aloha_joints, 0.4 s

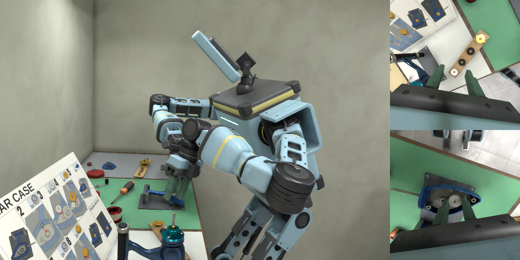R joints 119 12 -110 113 -94 70 -97, 364 0 52, -1 1 -100, -31 95 1, 29. L joints 89 61 -57 130 -109 99 4, 444 279 167, 29 2 -96, -81 -53 -25, 50. Torso joints 421. Base. Camera 660 1098 540, -30 -93 -19, -95 30 7
[1.548, 1.065, -0.988, 2.269, -1.904, 1.725, 0.066, 0.45, 2.070, 0.207, -1.919, 1.965, -1.641, 1.224, -1.693, 0.26, 0.421, 0.000, 0.000, 0.000]

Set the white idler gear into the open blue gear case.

[1.548, 1.064, -0.988, 2.269, -1.904, 1.725, 0.066, 0.45, 2.074, 0.201, -1.929, 1.963, -1.641, 1.214, -1.657, 0.00, 0.421, 0.000, 0.000, 0.000]
